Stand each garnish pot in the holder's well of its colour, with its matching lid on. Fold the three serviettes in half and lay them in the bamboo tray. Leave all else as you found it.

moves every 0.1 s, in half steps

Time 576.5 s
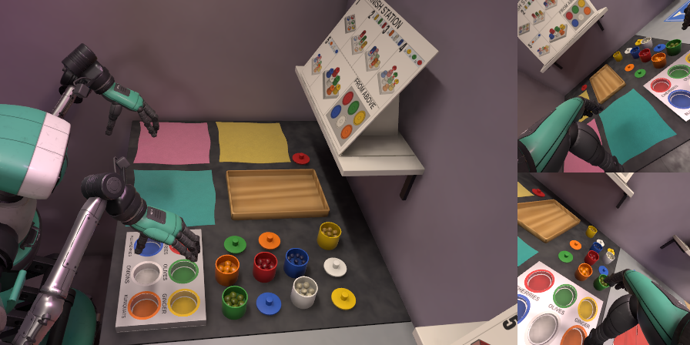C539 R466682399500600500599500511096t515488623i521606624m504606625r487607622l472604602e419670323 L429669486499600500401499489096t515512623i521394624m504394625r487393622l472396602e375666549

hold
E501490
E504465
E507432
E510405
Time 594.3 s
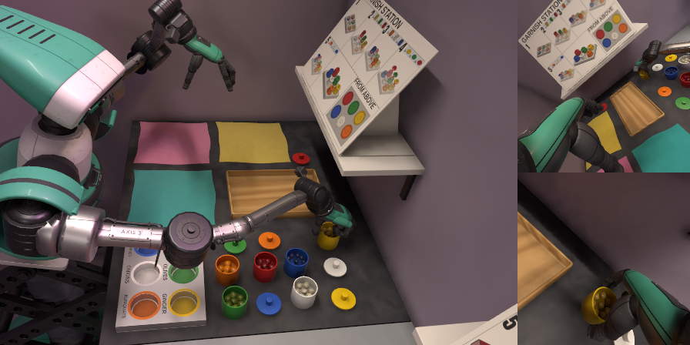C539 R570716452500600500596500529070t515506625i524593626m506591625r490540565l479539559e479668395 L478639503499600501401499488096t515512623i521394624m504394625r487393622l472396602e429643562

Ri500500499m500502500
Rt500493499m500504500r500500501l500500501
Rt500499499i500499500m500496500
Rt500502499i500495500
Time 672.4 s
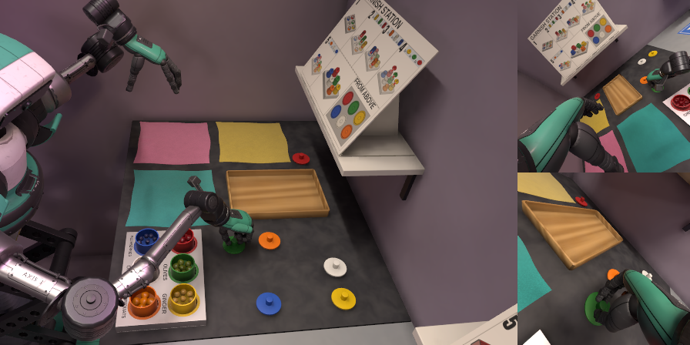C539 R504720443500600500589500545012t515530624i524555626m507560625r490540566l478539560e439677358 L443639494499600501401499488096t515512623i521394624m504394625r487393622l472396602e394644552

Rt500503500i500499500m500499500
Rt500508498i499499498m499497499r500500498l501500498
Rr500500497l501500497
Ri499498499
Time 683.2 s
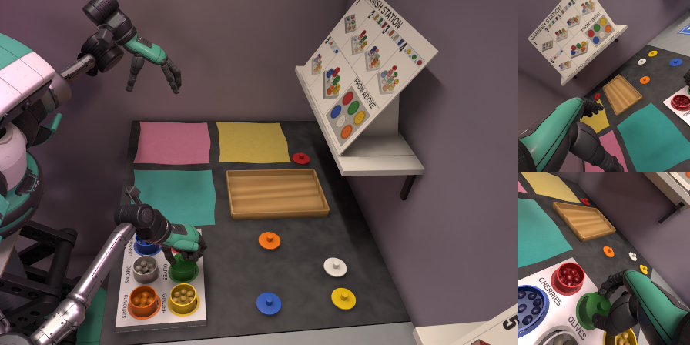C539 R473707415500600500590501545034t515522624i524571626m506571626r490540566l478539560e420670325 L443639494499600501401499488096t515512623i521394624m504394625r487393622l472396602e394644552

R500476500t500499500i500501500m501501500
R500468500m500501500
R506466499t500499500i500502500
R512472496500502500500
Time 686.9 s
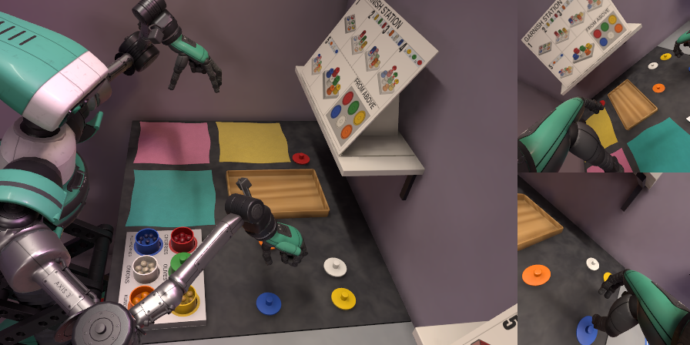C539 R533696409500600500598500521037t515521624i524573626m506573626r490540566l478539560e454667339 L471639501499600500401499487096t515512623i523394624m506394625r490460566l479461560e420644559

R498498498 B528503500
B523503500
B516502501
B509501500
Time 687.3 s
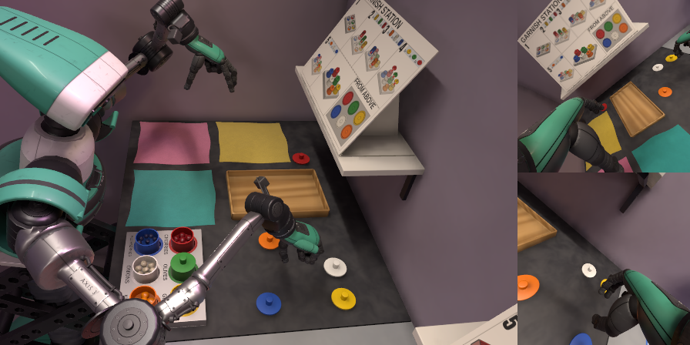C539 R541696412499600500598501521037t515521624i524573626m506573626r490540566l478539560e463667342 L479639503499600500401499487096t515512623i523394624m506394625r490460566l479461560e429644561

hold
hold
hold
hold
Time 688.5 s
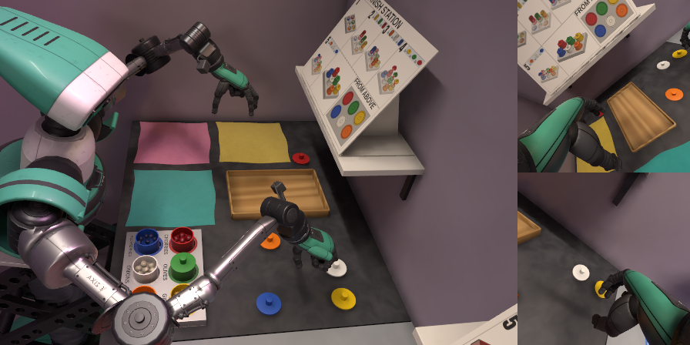C539 R550698409500600500599500513037t515521624i524573626m506573626r490540566l478539560e467667346 L497658503499600500401499488086t515503625i523402626m506401625r490460566l479461560e428648563

R529510492500506500500 L565568505t500498499i500503499m500505500r499500500l501500500
R529510494500506500500 L564566507m500504500r500500501l501500500
R528512496500506500500 L564566507t500505498i500500499m500503500r500500501l500500501
R527512494500506498500 L564566509t500499500m500502500
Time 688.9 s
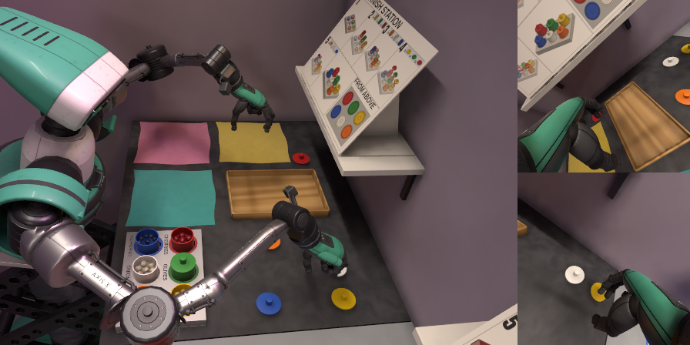C539 R556701408499600500600501509037t515521624i524573626m506573626r490540566l478539560e469668349 L510671505499600500401499488077t515499624i523406625m506408625r490460566l479461560e431653562

R525512494500506498500m500499500 L563566513t500487501i500506501m500507500r500500498l500500498
R525512492500506498500 L562566523500498498500t500497500i500502500m501502500r499500500l501500500e511518492
R523512495500506500500 L560566536t500497500i500504500m501505500r500500501
R521512495500504500500 L559564548500496498500t500499499m500504500r500500501l500500501
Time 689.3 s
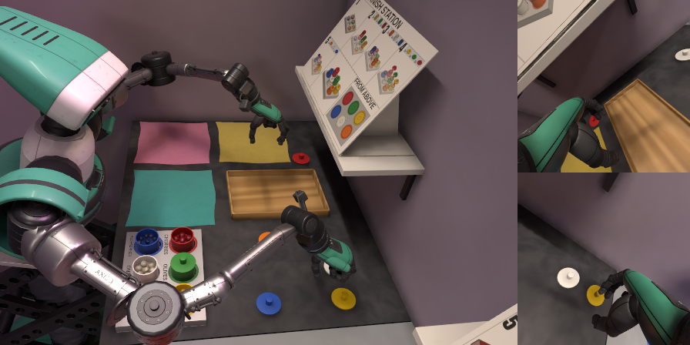C539 R561704407499600500600501505037t515521624i524573626m506572626r490540566l478539560e471668352 L523685510499600500401499488067t515493625i523410626m507413625r490460566l479461560e434657560

R521512495500504500500t500501500 L557566557500494498500i500506500m500505500
R522512497500504498500 L555562561500494498500t500497500i500504500m500505500
R522512497500504498500 L553558563502494500500t500495500i500506500m500505500
R520512495500504500500 L553552561502494500500m500505500
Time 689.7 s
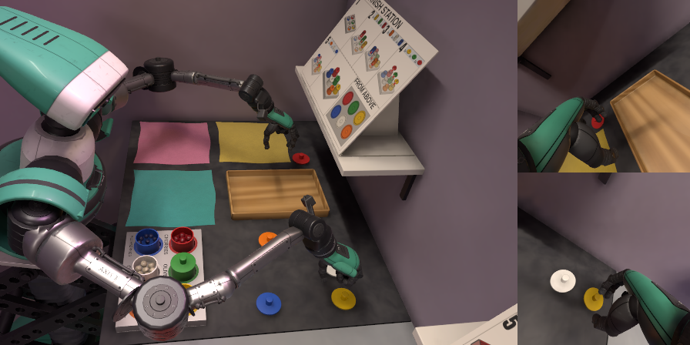C539 R566706406500600500600500502036t515521624i524573626m506572626r490540566l478539560e472669355 L534698523499600500401499483056t515488624i523416626m506419625r490460566l479461560e435662559

R518512495500504500500 L551548557t500496500i500504500m500505500
R518512495 L548542552500496498500t500496500i500504500
R516512498500502500500 L545536546500496498500t500496500i500505500m500504500
R516512498500504500500 L544530540500496498500t500496500i500505500
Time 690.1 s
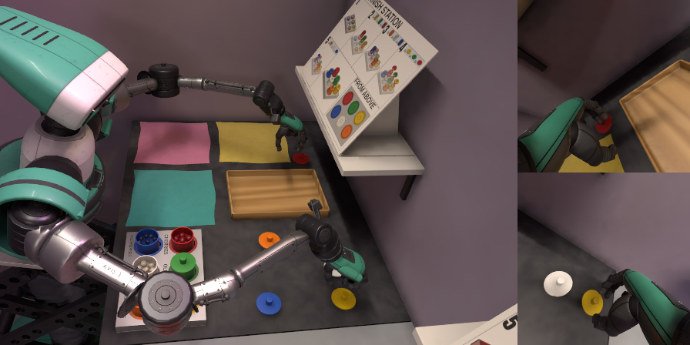C539 R570709405499600500600501500036t515522624i524573626m506572626r490540566l478539560e474669358 L544706533499600500402499481046t515484624i523422626m506424625r490460566l479461560e439665556

R516512498 L542528540t500494499m500504499l500500499e522502481
R514514498 L540526539t501481496i500509498m500510497r500500497l500500498
R514514496500502498500 L538524537502498498500t500498500i500504500m500502500r500499500l501500500
R512514496 L537522535500496498500t500498500i500503499m500501500r500499500
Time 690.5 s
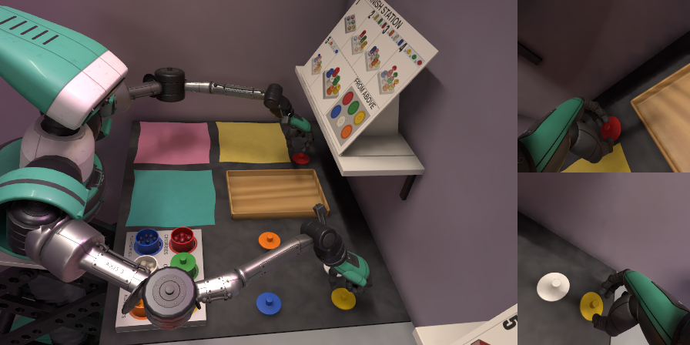C539 R573712405500600500600500498036t515522624i524573626m506572626r490540566l478539560e475670361 L553712541500600500402500479029t516473623i523429625m506430624r490459565l479461559e444666552

R512512498500502500500 L535516533t499507502i500499501m500497502r500500502
R508510499 L526510527
R506508499 L517504518
L509502507
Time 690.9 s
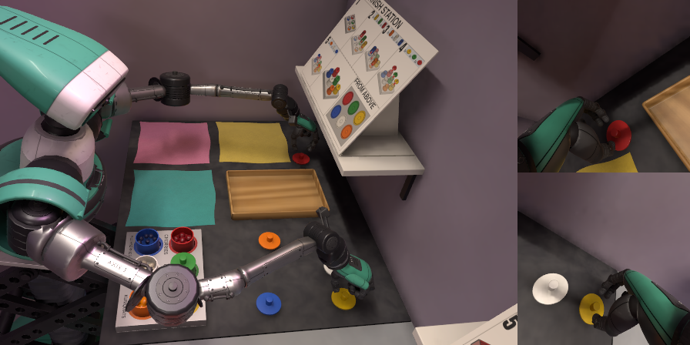C539 R575714404500600500600500498036t515522624i524573626m506572626r490540566l478539560e476670363 L558714546500600499402500478035t515478624i523428626m506428626r490460566l479461560e448667547

hold
L500500500
hold
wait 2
R498508500i500499500m500499500 L499506494i500501500
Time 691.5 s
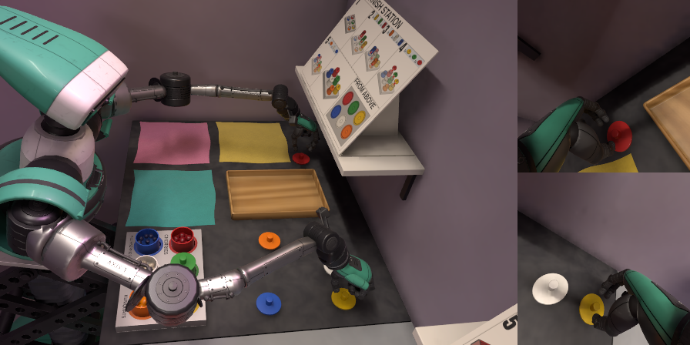C539 R575714404500600500600500498036t515522624i524573626m506572626r490540566l478539560e476670364 L558714546500600500402500478035t515478624i523428626m506428626r490460566l479461560e449667546

R498516500t500501500i500498500 L500514488502498502500t500499500m500501500
R498520502 L500518488
R500516502m500499500 L499516490i500501500
R500514500t500501500i500499500 L497514496t500499500m500501500
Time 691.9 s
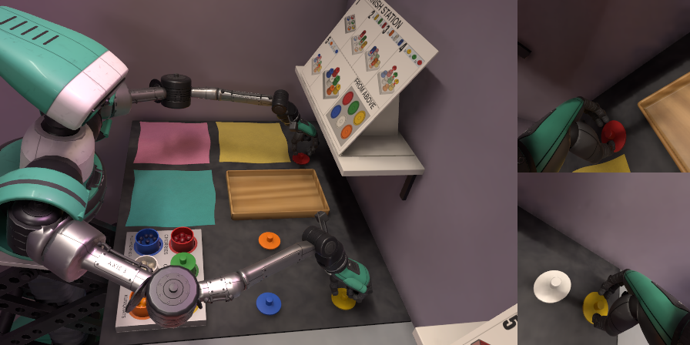C539 R575718405500600500600500498033t515522625i524571626m506571626r490540566l478539560e475672364 L558718544499600501403500478033t515477624i523429626m506429626r490460566l479461560e449668546

R500512500i500499500 L498512500
R500510500t500501500m500499500 L500510500t500499500i500501500m500501500
R500508500t500501500 L500510500
L500506500
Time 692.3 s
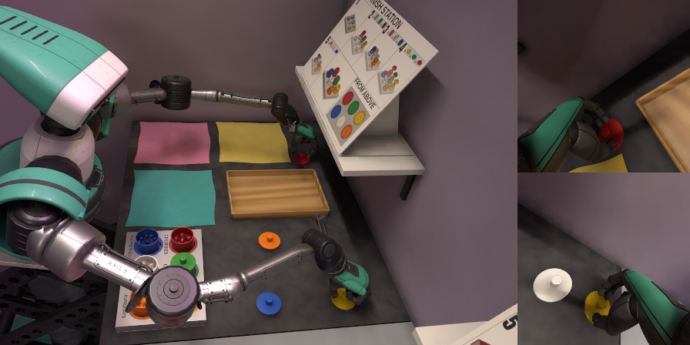C539 R575720405500600500600500498032t515523625i523570626m506570626r490540566l478539560e475672364 L558720544499600500403499478031t515476624i523430626m506430625r490460566l479461560e449669545

R498502500
hold
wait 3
Rt500503499i500498499m500498499 L500500498t500498500i500502500m500502500
Rt500508499i500496499m500496499r500500499l500500499 L500502498t500493499i500504499m500504499r500500498l500500499
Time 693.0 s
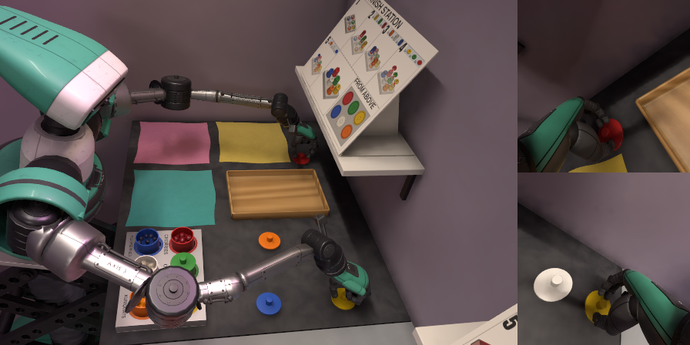C539 R575720405500600500600500498029t515525624i523569625m506569625r490540566l478539560e475673364 L558720544499600500403500478029t515475624i523431626m506431625r490460566l479461560e449669545

Rt501512497i500494498m500494498r500500497l501500497 Lt500498500i500502500m500502500r500500499l499500500
Rt501512497i499494499m500495498 Li501500500r499500500l499500500
Rt500495501i500502501m500502501r500500501l500500501 Lt500503500m500499500r500500501l500500501
Rl500500502 Li500499500
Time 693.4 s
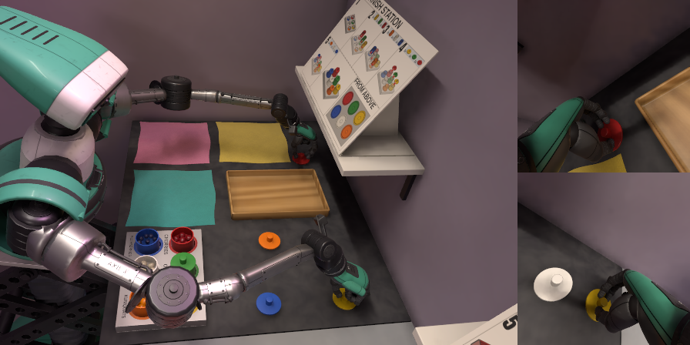C539 R575720405500600500600500498019t516531623i523565625m506566624r490540564l479539558e475673364 L558721544499600500403500478027t515474624i524432625m506432625r490460566l478461560e449669545

Rt499495502i501501501m500500501 Lt500498500i500503500m500503500l501500500
Rt499503501i501497501m500496501 Lt500496500i500505500m500505500
Ri500496500m500495500 L500500500i500505500
Rt500505500i500494500m500495500 Lt500496500i500505500m500505500
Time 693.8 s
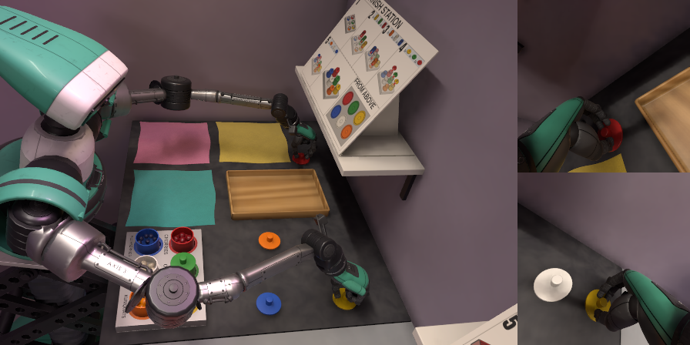C539 R575720405500600500600500498017t515531625i524563626m506563626r490540565l479539559e475673364 L558721544499600500403500478019t515471624i524437625m506437625r490460566l479461560e449669545

Rt500505500i500494500m500494500 Lt500496500i500505500m500505500
Rt500506500i500494500m500499500 Li500505500m500505500
Rt500505500i500499500 Lt500496500i500506500m500505500
Rt500503499i499497499m500497499 Lt500501500i500506500m500500499
